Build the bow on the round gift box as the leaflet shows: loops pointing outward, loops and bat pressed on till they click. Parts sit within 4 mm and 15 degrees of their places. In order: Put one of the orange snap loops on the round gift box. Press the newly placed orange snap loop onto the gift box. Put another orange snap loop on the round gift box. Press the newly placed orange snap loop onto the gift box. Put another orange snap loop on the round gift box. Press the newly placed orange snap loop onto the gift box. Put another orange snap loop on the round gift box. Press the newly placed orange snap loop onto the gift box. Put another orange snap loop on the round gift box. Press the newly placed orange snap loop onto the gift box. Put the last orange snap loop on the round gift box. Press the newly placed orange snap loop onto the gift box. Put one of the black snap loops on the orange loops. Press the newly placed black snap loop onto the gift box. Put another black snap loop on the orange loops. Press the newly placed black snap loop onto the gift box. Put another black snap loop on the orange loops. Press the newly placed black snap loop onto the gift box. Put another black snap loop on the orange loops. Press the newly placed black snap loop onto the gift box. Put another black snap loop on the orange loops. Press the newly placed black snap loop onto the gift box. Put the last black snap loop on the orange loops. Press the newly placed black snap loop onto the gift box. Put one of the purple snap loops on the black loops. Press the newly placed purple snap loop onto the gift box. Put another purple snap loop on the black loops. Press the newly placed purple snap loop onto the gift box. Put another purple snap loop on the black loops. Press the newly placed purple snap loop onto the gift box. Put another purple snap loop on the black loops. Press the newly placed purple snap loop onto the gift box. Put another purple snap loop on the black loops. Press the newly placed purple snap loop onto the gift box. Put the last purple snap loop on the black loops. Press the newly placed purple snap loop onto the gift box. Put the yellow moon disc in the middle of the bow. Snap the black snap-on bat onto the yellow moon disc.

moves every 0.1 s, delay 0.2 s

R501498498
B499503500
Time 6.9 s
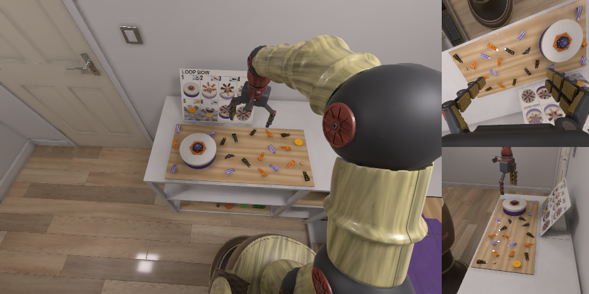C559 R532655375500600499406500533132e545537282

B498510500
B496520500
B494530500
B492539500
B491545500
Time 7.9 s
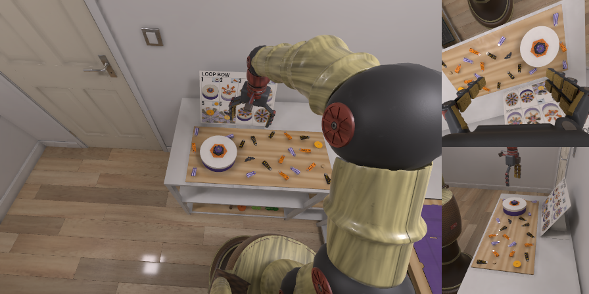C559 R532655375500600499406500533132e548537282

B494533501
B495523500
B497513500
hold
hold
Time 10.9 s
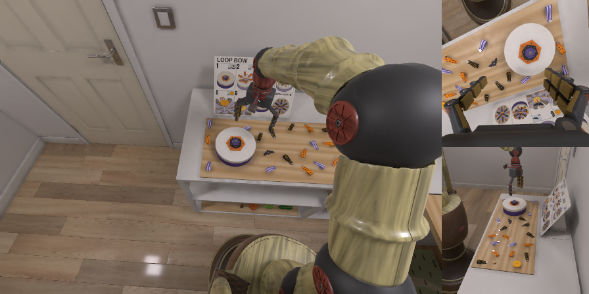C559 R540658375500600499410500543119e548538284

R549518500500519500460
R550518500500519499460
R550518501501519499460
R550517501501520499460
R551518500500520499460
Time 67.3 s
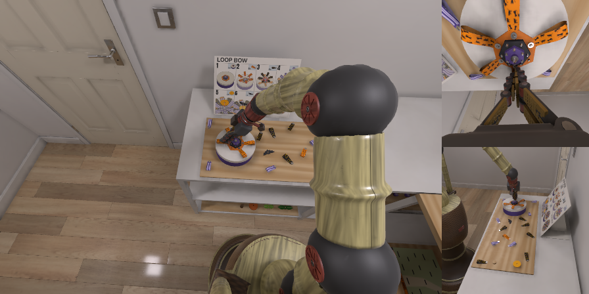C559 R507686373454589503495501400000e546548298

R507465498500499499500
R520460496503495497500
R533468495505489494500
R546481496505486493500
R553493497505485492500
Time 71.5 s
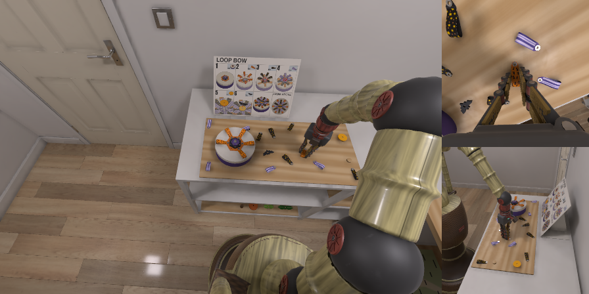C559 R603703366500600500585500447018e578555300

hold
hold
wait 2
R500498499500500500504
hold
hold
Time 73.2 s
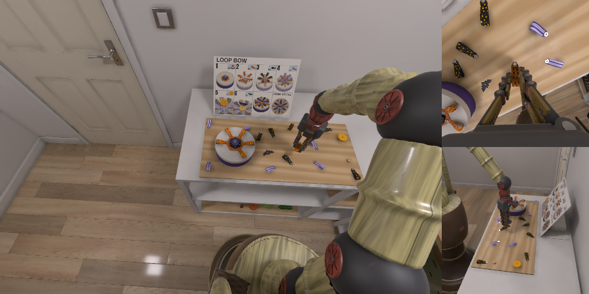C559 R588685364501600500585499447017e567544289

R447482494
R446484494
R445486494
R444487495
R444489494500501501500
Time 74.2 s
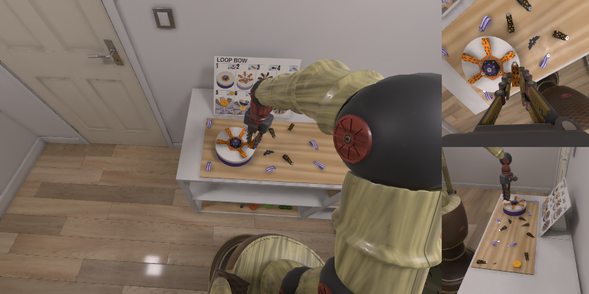C559 R530670359501600500584499446017e543536278

R464525496
R479528497
R491523498
R499514499
R501506499
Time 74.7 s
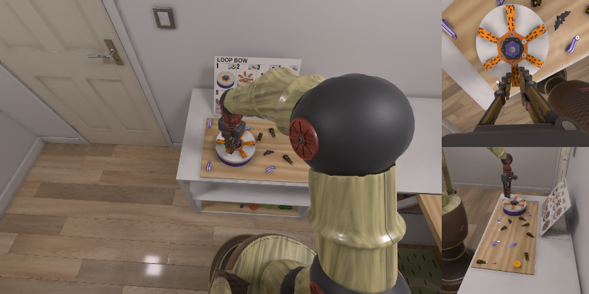C559 R512681358501600500584499446017e536541284

hold
hold
R500499499
hold
hold
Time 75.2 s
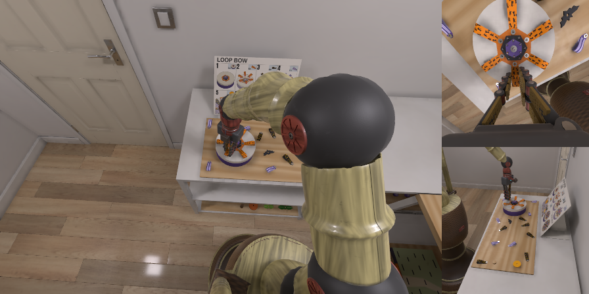C559 R511684358500600500584500446017e535542285

R501502499
R501505499
R501508499
R500507499500500501510
R500504498500500501508
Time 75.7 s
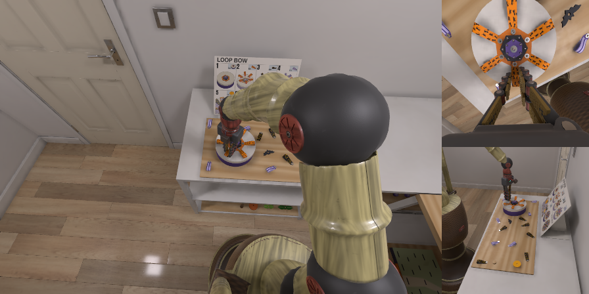C559 R511686358500600500584500446017e535543287

hold
R501501499500500500500
hold
hold
R501496499500500501500
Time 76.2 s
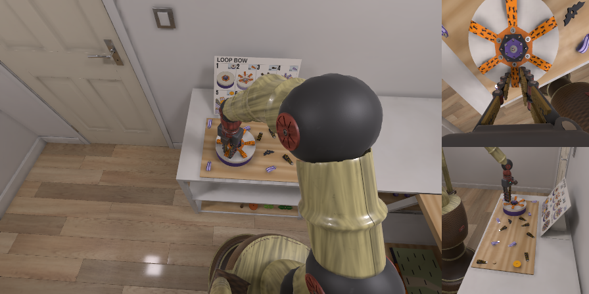C559 R511688358500600500584500446025e535544287

R501488500495500503500
R502479503489500507475
R502480504485500510500
R503487504484500511500
R503495502483500511500
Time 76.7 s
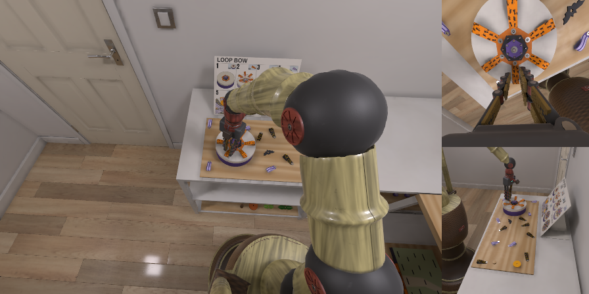C559 R512682359492599487584500446015e538544291

R503500502484500511500
R503505501487500509500
R502506500490500506500
R501504499494500503500
hold
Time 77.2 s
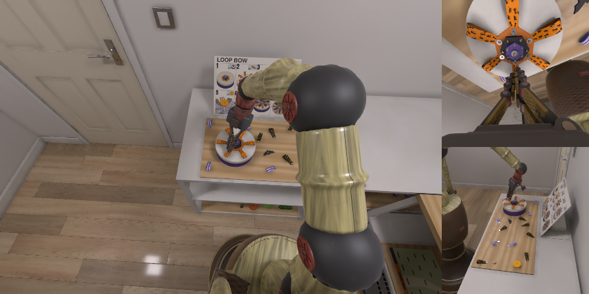C559 R513683360477591465584500446000e541552302

hold
hold
R501502499
R501505499
R501505499
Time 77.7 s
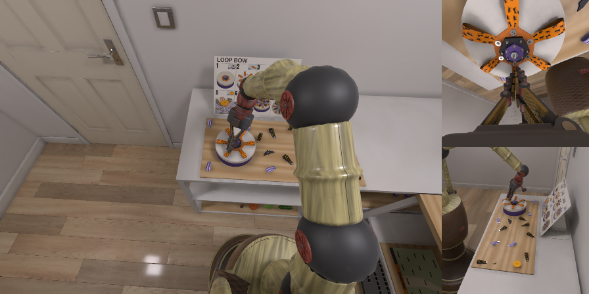C559 R513684361476589462584500446000e541555306

R500503498
R501507497
R501511496
R501511496
hold
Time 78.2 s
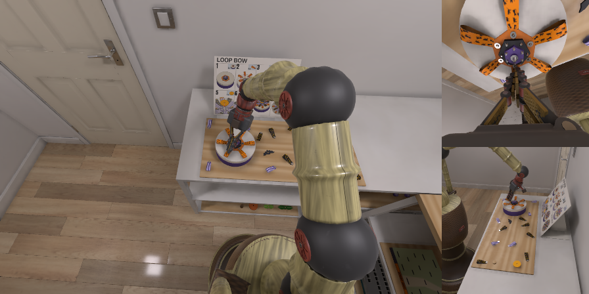C559 R513686361476589462584500446000e541556308

hold
R500503498499500500532
R500494499
R502480500
R506465502501500501500
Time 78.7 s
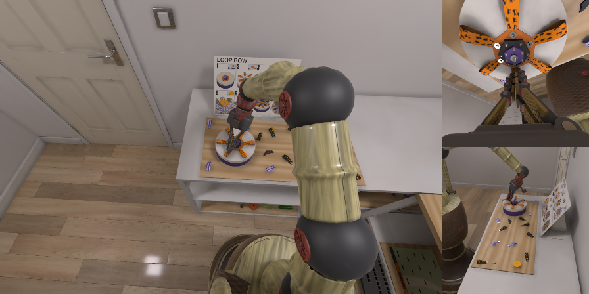C559 R513685361476589461584499446000e541556308

R517461506503500499500
R529469511505500497500
R539483519505500496500
R545494524506500496500
R548504525506500496500
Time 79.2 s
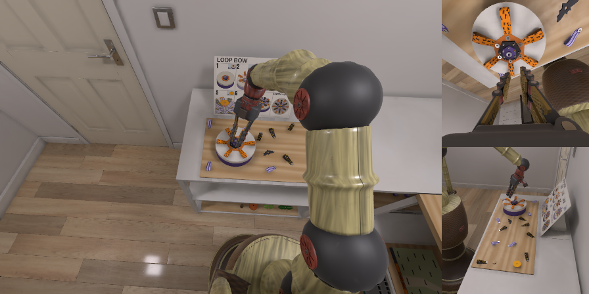C559 R523671367478592467584500445032e546550302

R548508524506501496500
R547511522506501495500
R546513522506501495500
R546514523507500495500
R546516523507500495500
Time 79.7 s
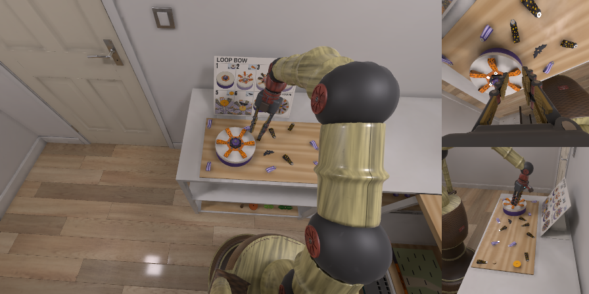C559 R544675378484596475583500445032e553552304

R546517523507500495500
R545518523507501495500
R545518523507501495500
R545519523507501495500
R545520522507500495500
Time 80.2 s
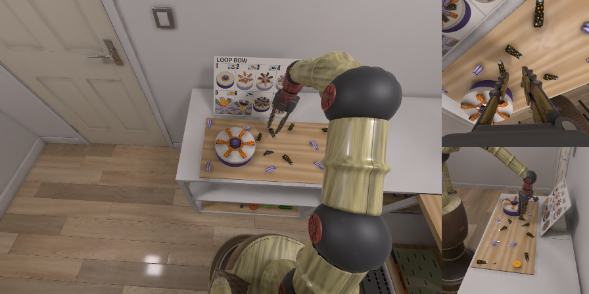C559 R567684390491599486583500444032e561558310

R544520522507500496500
R539518519506500496500
R532515516506501496500
R523511512505501497500
R516507507503500498500
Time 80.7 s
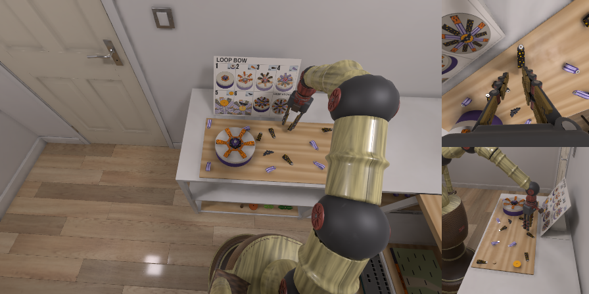C560 R589694401497600496582500443032e570567316

R509503504
R503500501501500499500
hold
hold
hold
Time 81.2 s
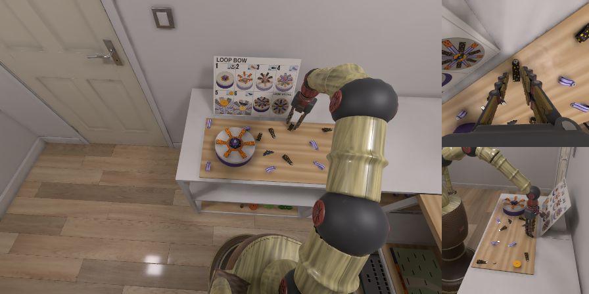C560 R594697405500600500582500443032e573571318

hold
R503505499
R504511499
R503513499
R501509500
R500503499
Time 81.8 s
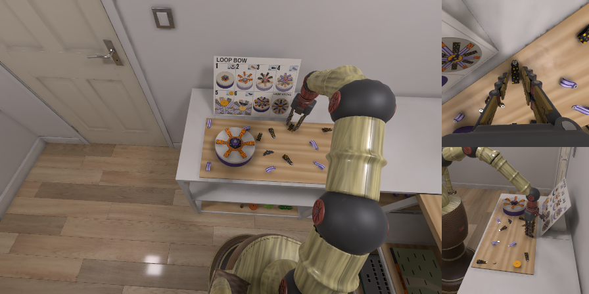C559 R595701405500600500582500443032e574572319

hold
hold
R501498499500499500481
hold
hold
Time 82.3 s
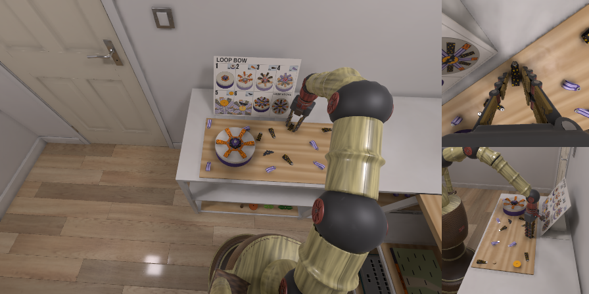C559 R595703405500600500582500443032e574574319

hold
hold
hold
hold
hold
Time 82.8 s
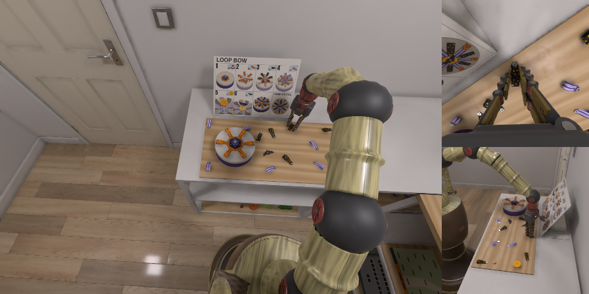C559 R595703405500600500583500444018e574574320

hold
R500498499500500500492
hold
hold
hold
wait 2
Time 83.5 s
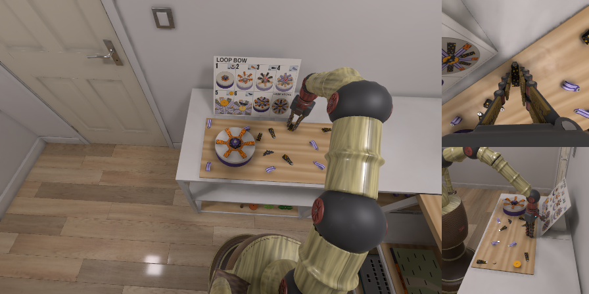C560 R595703405500600500583500444018e574574320

R500488498501500500504
R497477496501499500500
R488466491500497500500
R478464484499494500500
R469465480500492500500
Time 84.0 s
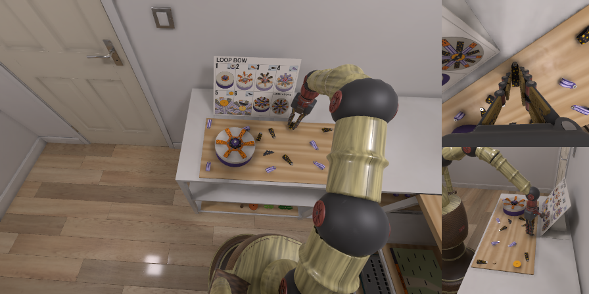C560 R594697404500600501583500445016e573571317

R462470476500491501500
R459475473499491501500
R458478472499492501500
R457480472499492500500
R456482472499491500500
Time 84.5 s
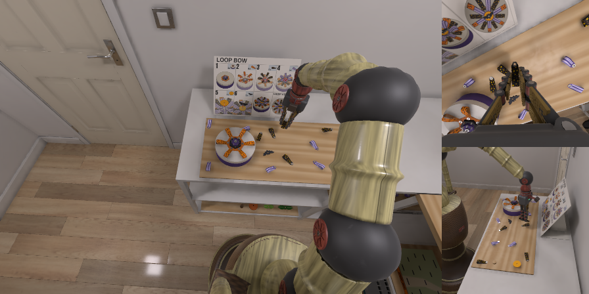C559 R577682393500600501590500457016e564556306

R455484471499491501500
R455486471499492501500
R455488471499492501500
R455490471499491501500
R455492470499491501500
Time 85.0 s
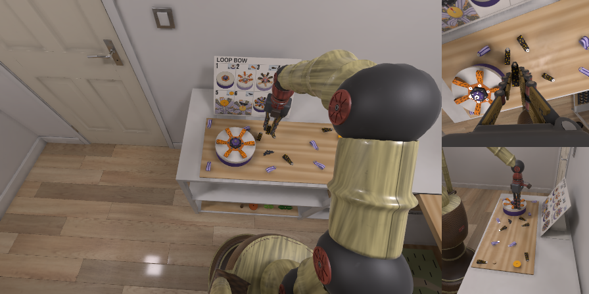C559 R554674379501600501596500471016e554545294

R454494470500491501500
R454497470500492501500
R455501472500492501500
R460510475499492501500
R468519479499493500500
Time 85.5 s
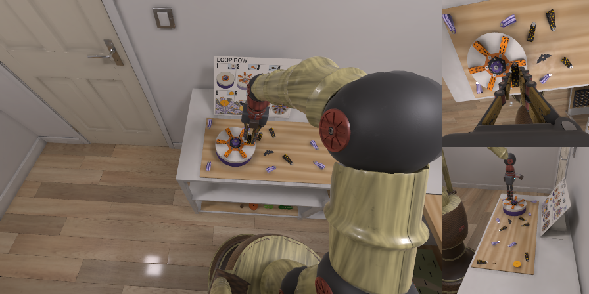C559 R531672365500600501599500486016e545539282

R480523487500495501500
R492520493500497501500
R499513497
R501506499
hold
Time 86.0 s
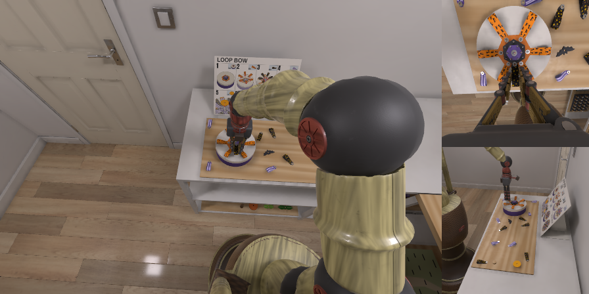C559 R519681358500600500600500495016e539540282

hold
hold
R500501498
R500504499
R500507499
R500507499500500500510
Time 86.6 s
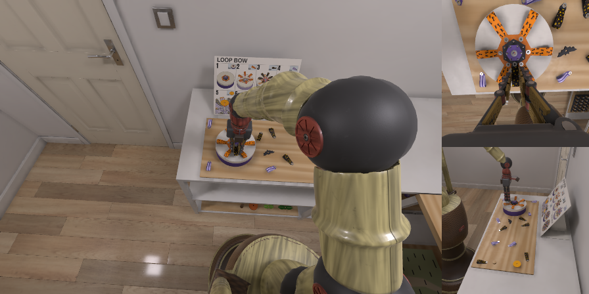C559 R519683358500600500600500495016e539541283

R500504498500500500508
hold
hold
hold
R501499499
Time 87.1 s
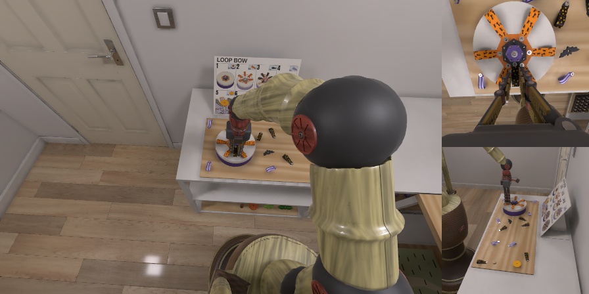C559 R519685358500600500600500495017e538542285

R501497499
R500489501494503501500
R499480503487506501475
R499480505483507502500
R499487504481508502500
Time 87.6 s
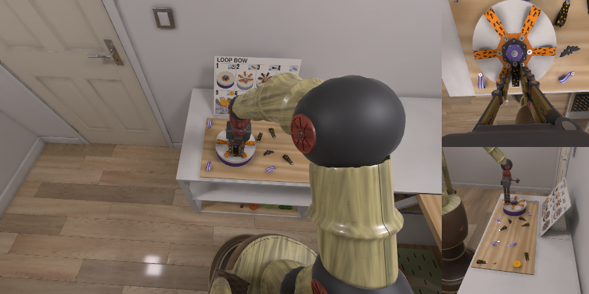C559 R519685358500600497600500494025e538543286

R500495503480508503500
R500500503481508504500
R501505502484507504500
R501506501488505503500
Re500513521
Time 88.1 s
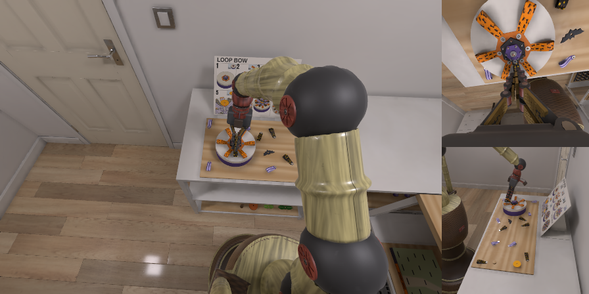C559 R518680360493594466598500480000e539551301

hold
R500497499500500500500
hold
hold
R501499499
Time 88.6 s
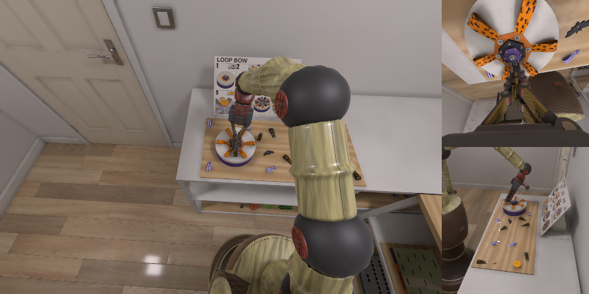C559 R518681361489589456597500476000e540556308

hold
R501500499
R501504499
R501506499
R501505499
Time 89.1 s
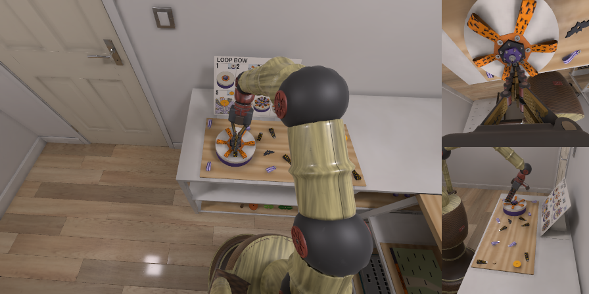C559 R518683361489589456597500476000e540557308

R501505498
R501509497
R501511496
hold
hold
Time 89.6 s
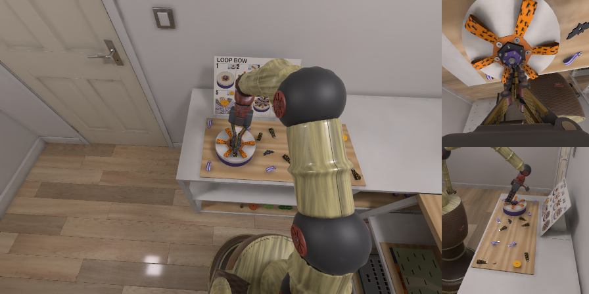C559 R518684362489589456597500476000e540558310

R500503498499500500532
R500495499
R501479500501501500500
R504463502503501499500
R512453507506502498500
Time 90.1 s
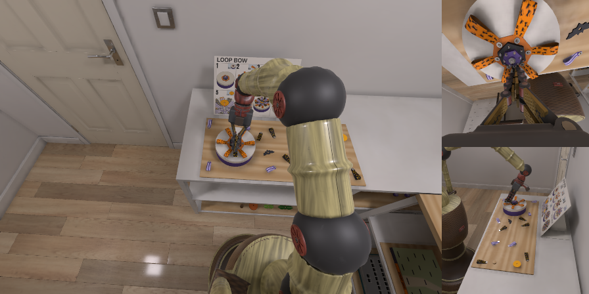C560 R518682361489589456597500475000e540556307

R521458513508503497500
R532469524510504496500
R539482532510504495500
R543496535511504495500
R543509534511504496500
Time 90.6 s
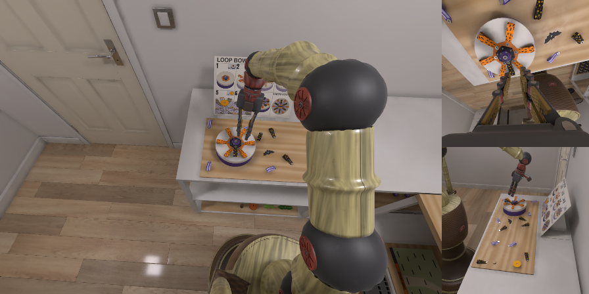C559 R528665370491595469596499471027e544548300

R540521531512504496500
R535532527512504496500
R526543520512504496500
R519549514512504496500
R511548508510503497500
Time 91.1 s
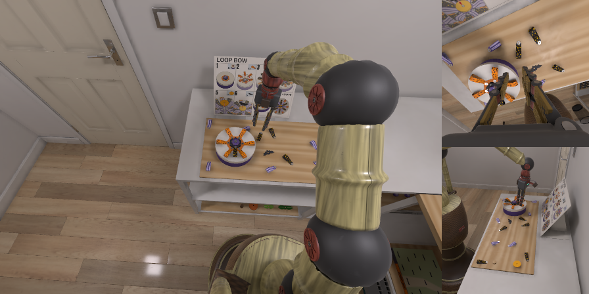C559 R547674386496599488593499463032e551550303

R505541503507502498500
R501531500504501499500
R500522498
R500510499
hold
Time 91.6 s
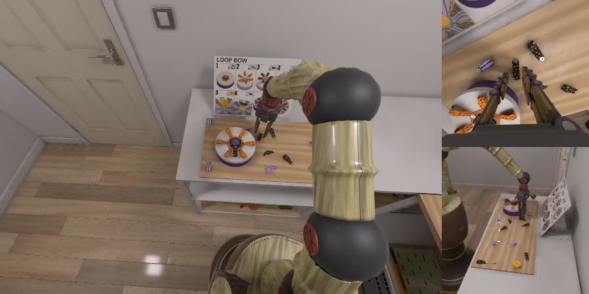C559 R552695389499600499591500460032e552557308

hold
hold
hold
hold
R502505499500499500500
R503512498500497500500
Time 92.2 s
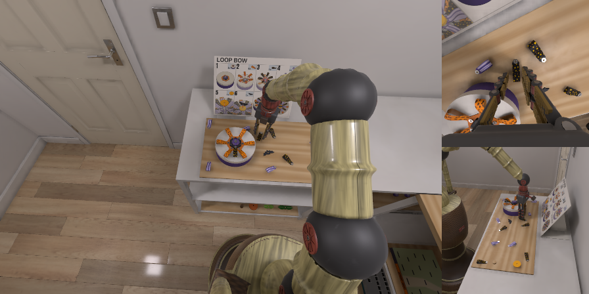C559 R551697389500600500591500460032e552559309

R502514498
R501509499
R500503499
hold
hold
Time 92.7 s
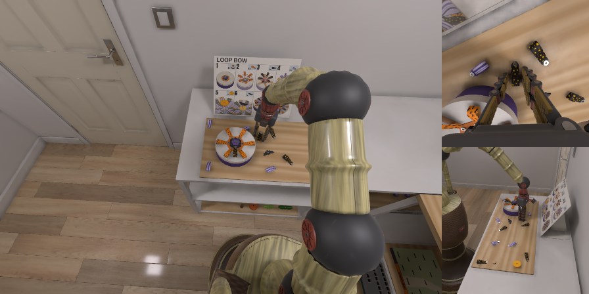C559 R552703389500600500593500462032e552562311

R501498499501500500481
hold
hold
hold
hold
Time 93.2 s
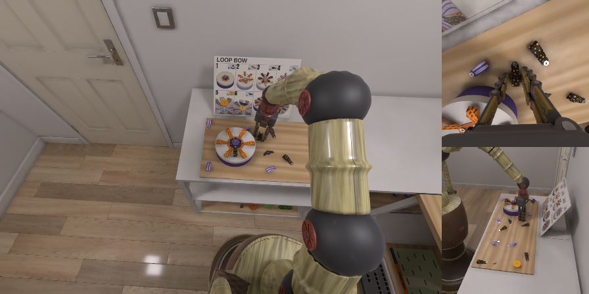C559 R552703389500600500593500462029e552561311

hold
hold
R500498499500500500492
hold
hold
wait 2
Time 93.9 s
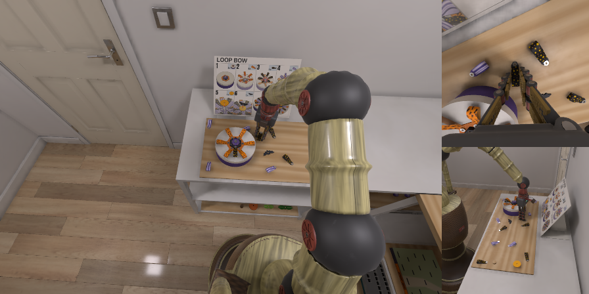C559 R552703389500600500593500462018e552561311

hold
R501498499500500500504
hold
hold
hold
R500488498
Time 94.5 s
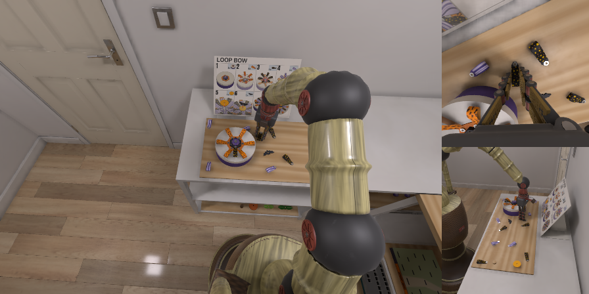C559 R552703389500600500593500462017e552562311

R500476498
R499462498500503500500
R497455496500506500500
R492450494500510500500
R487451491499513500500
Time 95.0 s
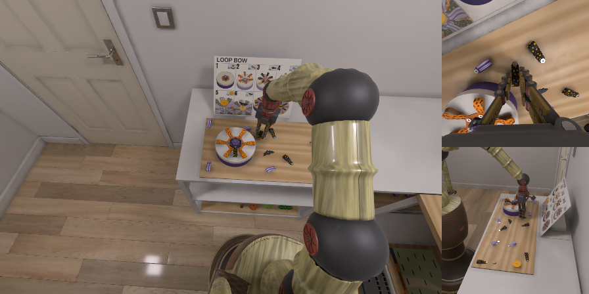C559 R552695389500600500592500461017e552557307

R479455487499515500500
R471462483499515500500
R463471479500515500500
R458481476500515501500
R456491474500516501500
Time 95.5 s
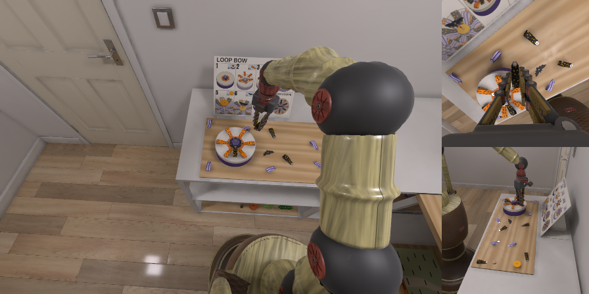C559 R541671383501600500579500439017e547544292

R456499474499516501500
R456508474499515501500
R458514475499515501500
R463521477500514501500
R470524483500513501500
